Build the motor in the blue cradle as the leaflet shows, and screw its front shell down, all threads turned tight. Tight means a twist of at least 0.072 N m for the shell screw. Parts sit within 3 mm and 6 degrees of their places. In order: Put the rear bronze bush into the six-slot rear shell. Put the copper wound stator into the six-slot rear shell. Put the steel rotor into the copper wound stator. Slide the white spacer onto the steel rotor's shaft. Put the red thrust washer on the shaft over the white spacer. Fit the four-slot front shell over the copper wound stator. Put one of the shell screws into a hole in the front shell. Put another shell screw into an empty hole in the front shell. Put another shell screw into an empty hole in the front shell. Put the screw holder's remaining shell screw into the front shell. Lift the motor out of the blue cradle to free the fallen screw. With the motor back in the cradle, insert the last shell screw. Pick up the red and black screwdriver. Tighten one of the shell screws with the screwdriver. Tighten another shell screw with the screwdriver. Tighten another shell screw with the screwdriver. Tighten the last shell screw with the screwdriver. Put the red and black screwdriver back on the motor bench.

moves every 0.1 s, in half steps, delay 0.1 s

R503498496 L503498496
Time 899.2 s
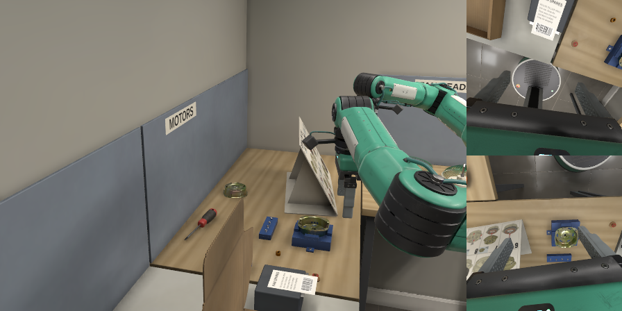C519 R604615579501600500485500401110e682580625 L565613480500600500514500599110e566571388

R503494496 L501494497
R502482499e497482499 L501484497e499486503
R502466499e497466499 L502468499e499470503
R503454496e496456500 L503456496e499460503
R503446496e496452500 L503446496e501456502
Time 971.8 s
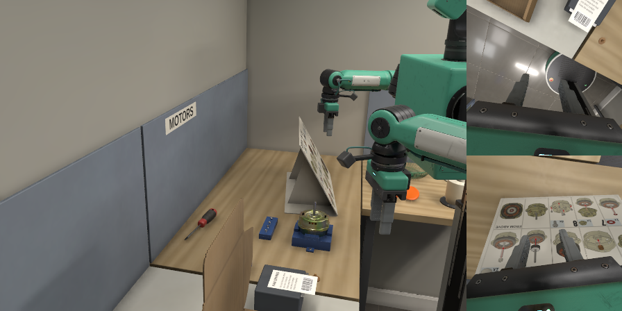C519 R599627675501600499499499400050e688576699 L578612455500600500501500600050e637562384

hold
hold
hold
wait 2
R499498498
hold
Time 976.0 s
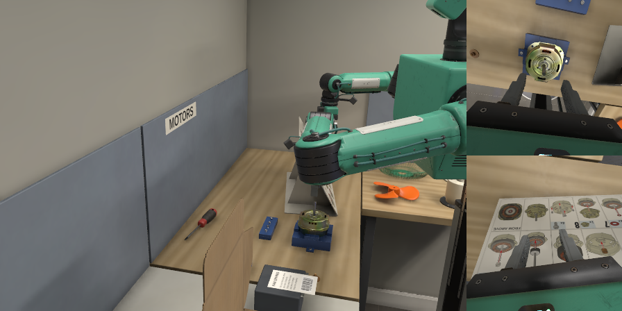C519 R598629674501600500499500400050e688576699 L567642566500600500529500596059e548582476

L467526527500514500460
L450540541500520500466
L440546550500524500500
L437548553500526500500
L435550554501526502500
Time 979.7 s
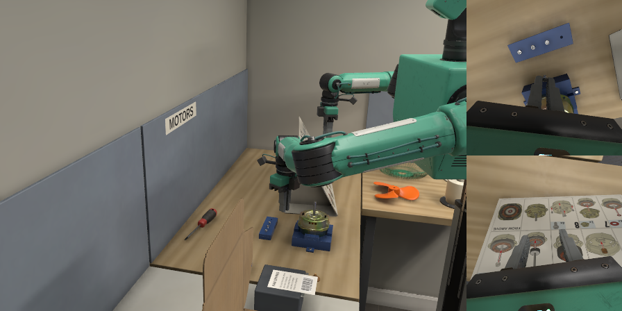C519 R598629674501600500499500400050e688576699 L548661572500600500574500567008e549587480

L574474428497522499500
L586474439497522499500
L591476448500520500500
L585490456500518500500
L569502466499516498500
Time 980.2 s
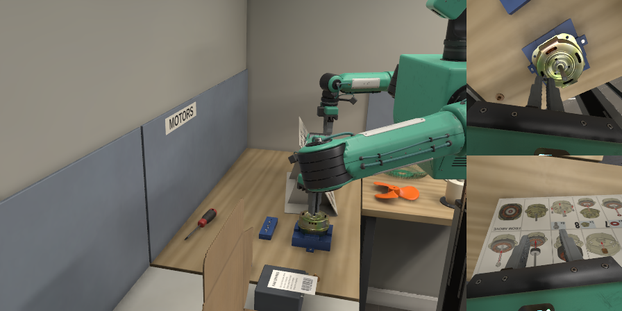C519 R599629675501600500499500400050e688576699 L569655556499600500585501552008e550583467

L542516480
L517524493
L506518498
hold
hold
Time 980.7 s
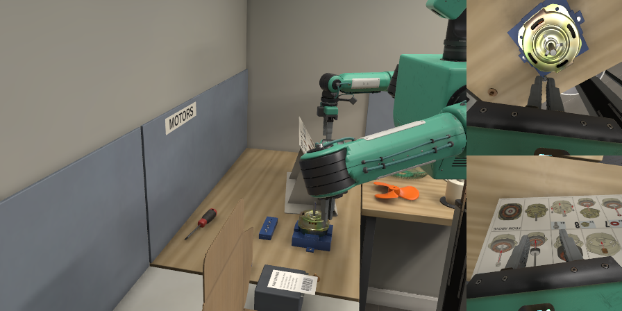C519 R598629675501600500499500400050e688575699 L575659554500600500587500549008e550586466

L501498497
hold
L501502497501502502500
L501504497503502503500
L503508497505500503500
L503510497508500504500
L501510497508500504500
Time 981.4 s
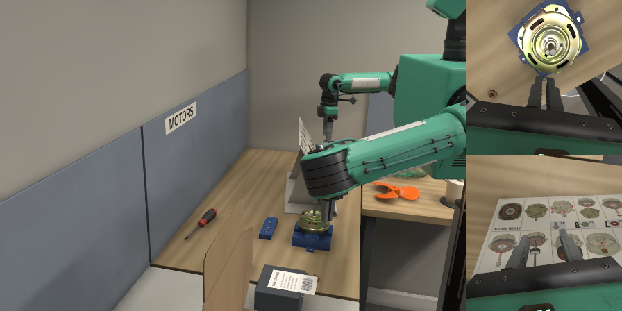C519 R598629675501600500499500400050e688575699 L575660554499600502588500548008e551587465

L503508497508500504500
L504508499508500504500
L502510499508500504500
L501510497508500504500
L503510495508500504500
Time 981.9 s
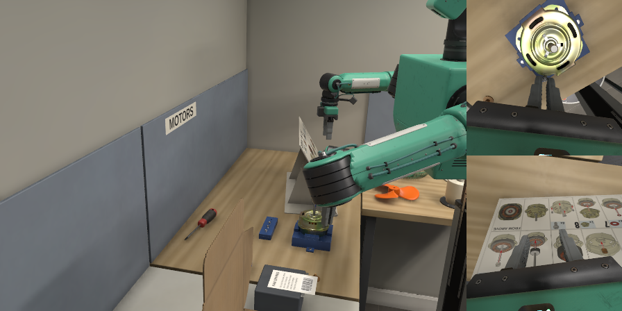C519 R598629675501600500499500400050e688575699 L575663554495600509588500548008e552589462

L503510497506500505500
L502510499503500503500
L500510500
L500510500
L502508499492500496500
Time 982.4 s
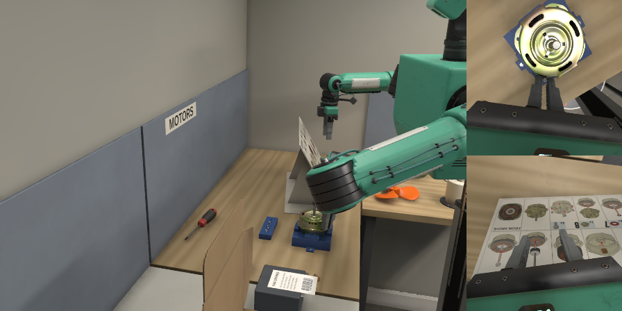C519 R598629674501600500499500400050e688575699 L575666553493599513588500548008e553592460

L502506499482500491500
L502504499482500489500
L502498499500500500500
hold
hold
